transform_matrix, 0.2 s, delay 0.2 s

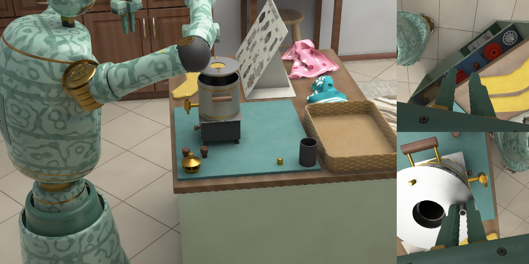R 487 -149 287, -1 2 -100, -94 34 1, 11. L 402 330 257, -1 0 -100, 95 32 -1, 19. Base. Camera -177 -1683 1024, 33 79 -51, 91 -41 -4
right matrix: -0.341 -0.940 -0.007 0.487 -0.940 0.341 0.021 -0.149 -0.017 0.014 -1.000 0.287; gripper: 0.011
left matrix: -0.315 0.949 -0.008 0.402 0.949 0.315 0.000 0.330 0.003 -0.007 -1.000 0.257; gripper: 0.019
base: 0.000 0.000 0.000

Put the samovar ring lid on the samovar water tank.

right matrix: -0.348 -0.937 0.001 0.488 -0.937 0.348 0.017 -0.148 -0.017 0.005 -1.000 0.281; gripper: 0.000
left matrix: -0.315 0.949 -0.007 0.402 0.949 0.315 0.000 0.330 0.003 -0.007 -1.000 0.257
